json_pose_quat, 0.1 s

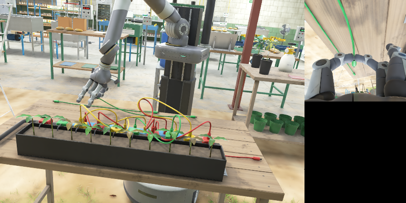R 540 -249 84, 8 -23 -97, 100 -1 8, 0, tips 0 -16 158, 30 97 176, 0 7 160, -30 103 173. Base. Camera 1640 534 572, -87 -36 -34, -41 91 9
{"arm": {"position": [0.540, -0.249, 0.084], "rotation": [0.109, 0.709, 0.695, -0.053], "gripper": 0.000, "thumb": [0.000, -0.016, 0.158], "index": [0.030, 0.097, 0.176], "middle": [0.000, 0.007, 0.160], "ring": [-0.030, 0.103, 0.173]}, "base": [0.000, 0.000, 0.000]}

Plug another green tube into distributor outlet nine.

{"arm": {"position": [0.543, -0.248, 0.093], "rotation": [0.100, 0.764, 0.635, -0.061], "thumb": [0.000, -0.008, 0.153], "index": [0.030, 0.094, 0.177], "middle": [0.000, -0.006, 0.152], "ring": [-0.030, 0.103, 0.172]}}
